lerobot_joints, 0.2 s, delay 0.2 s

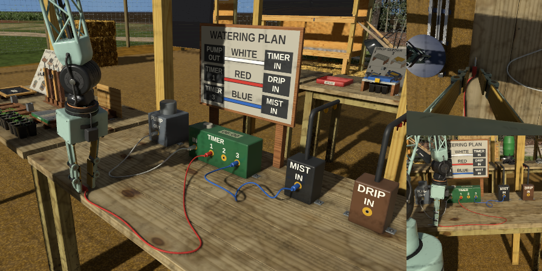R joints 64 40 131 40 14 -140, 318 -477 34, 13 10 -99, 60 -80 -1, 31. Torso joints 147. Base. Camera -683 -699 538, 93 -14 -34, -14 -99 1
{"j1.pos": 64.3, "j2.pos": 39.7, "j3.pos": 131.4, "j4.pos": 39.7, "j5.pos": 14.2, "j6.pos": -140.0, "grip.pos": 17, "t1.pos": 146.8, "forward.pos": 0.0, "left.pos": 0.0, "turn_left.pos": 0.0}

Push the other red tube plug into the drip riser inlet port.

{"j1.pos": 64.2, "j2.pos": 40.4, "j3.pos": 131.5, "j4.pos": 42.5, "j5.pos": 13.4, "j6.pos": -142.7, "grip.pos": 17, "t1.pos": 146.9, "forward.pos": 0.0, "left.pos": -0.1, "turn_left.pos": 0.0}
